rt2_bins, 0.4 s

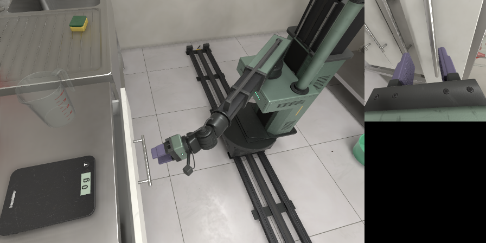R 707 409 794, 94 0 -34, 34 0 94, 46. Camera 728 769 1477, -17 -58 -80, -97 24 3

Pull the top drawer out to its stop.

0 159 128 129 128 127 128 180
